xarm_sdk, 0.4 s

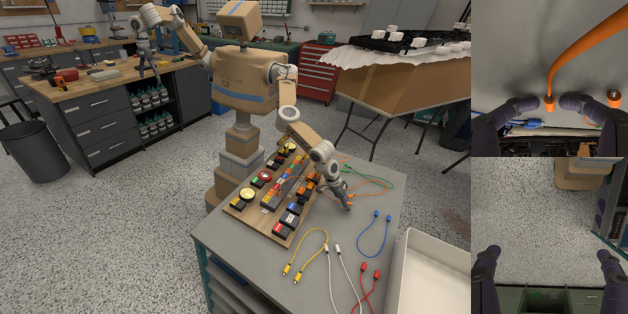R 430 -291 1221, 2 0 -100, 0 100 0, 126, tips 0 -74 146, 0 74 147. L 265 750 831, -26 52 -82, -89 -45 0, 22, tips 0 19 130, 0 -19 130. Base. Camera 1050 724 1551, -64 -48 -60, -60 80 0
right.set_servo_cartesian([430.4, -290.8, 1221.4, -179.9, 1.3, 179.9])
right.set_gripper_position(850)
right.move_thumb(0.0, -74.4, 146.1)
right.move_index(0.0, 73.7, 146.7)
left.set_servo_cartesian([264.6, 749.7, 831.2, -179.9, 35.3, -63.3])
left.set_gripper_position(147)
left.move_thumb(0.0, 19.3, 129.7)
left.move_index(0.0, -19.2, 130.4)
base.move(0.0, 0.0, 0.0)

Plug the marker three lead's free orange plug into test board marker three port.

right.set_servo_cartesian([430.4, -290.5, 1221.4, -179.9, 1.2, 179.9])
right.move_index(0.0, 73.6, 146.7)
left.set_servo_cartesian([264.3, 749.4, 830.0, -179.9, 35.2, -63.4])
left.set_gripper_position(110)
left.move_thumb(0.0, 15.2, 129.6)
left.move_index(0.0, -14.2, 130.3)
